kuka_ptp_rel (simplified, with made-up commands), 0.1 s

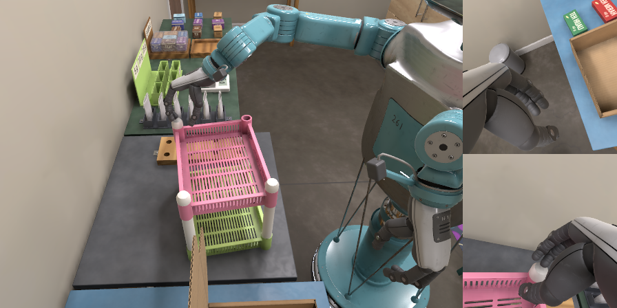R joints 105 34 -85 85 53 -80 96, 677 -198 261, 26 23 -94, 78 -62 7, 36, tips 16 21 125, 22 73 125, 5 71 123. L joints 143 55 -119 123 101 -97 156, 428 281 257, 16 -34 -93, 4 -94 35, 28, tips 15 -26 124, 22 -68 125, 4 -69 125. Torso joints 265. Base. Camera 744 468 742, -21 -71 -68, -96 29 -1

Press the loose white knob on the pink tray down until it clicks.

R: PTP_REL {A1 -0.01, A2 -0.03, A3 0.00, A4 -0.11, A5 0.02, A6 0.05, A7 -0.06}
R: GRIP(38.7)
L: PTP_REL {A1 -0.03, A2 -0.07, A3 0.00, A4 -0.09, A5 0.01, A6 0.01, A7 -0.03}
